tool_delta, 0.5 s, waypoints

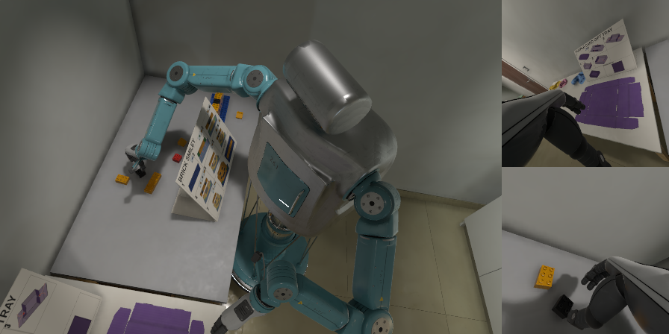R -345 1155 748, 0 100 0, -71 0 70, 52, tips 15 13 124, 21 80 125, 4 80 125. L 56 918 133, 0 100 1, 80 -1 60, 96, tips 15 12 123, 21 -106 124, 4 -106 125. Base. Camera 1232, 9 83 55, 99 -11 0

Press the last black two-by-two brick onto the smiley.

R498502500500500500500t500500500i500500500m500499500 L502502499500500500500 B501503507
